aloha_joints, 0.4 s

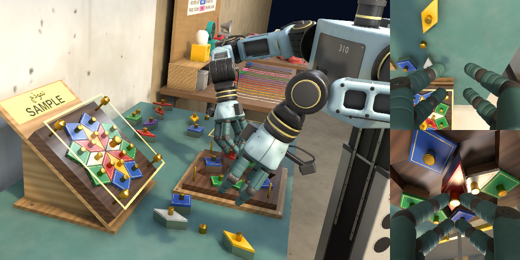R joints 63 51 -79 125 -94 71 49, 332 -63 91, -15 39 -91, -93 -36 0, 10, tips 18 -13 131, 19 13 130, -19 7 129, -19 -9 129. L joints 109 82 -112 121 -93 62 100, 474 291 175, 37 -21 -91, 50 87 0, 21, tips 19 19 131, 19 -19 131, -19 -19 131, -19 19 131. Torso joints 715. Base. Camera 741 875 522, -27 -89 -36, -96 25 10
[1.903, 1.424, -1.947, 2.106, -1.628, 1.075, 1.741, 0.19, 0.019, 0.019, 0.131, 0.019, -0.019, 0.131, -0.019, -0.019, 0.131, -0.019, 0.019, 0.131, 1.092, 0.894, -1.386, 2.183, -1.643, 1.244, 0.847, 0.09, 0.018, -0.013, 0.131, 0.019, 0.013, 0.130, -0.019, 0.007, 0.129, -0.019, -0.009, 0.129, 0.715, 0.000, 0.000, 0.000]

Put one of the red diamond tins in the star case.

[1.903, 1.424, -1.947, 2.106, -1.628, 1.075, 1.741, 0.19, 0.019, 0.019, 0.131, 0.019, -0.019, 0.131, -0.019, -0.019, 0.131, -0.019, 0.019, 0.131, 1.085, 0.895, -1.387, 2.174, -1.640, 1.238, 0.816, 0.00, 0.018, -0.010, 0.130, 0.019, 0.009, 0.130, -0.019, 0.007, 0.129, -0.019, -0.009, 0.130, 0.715, 0.000, 0.000, 0.000]
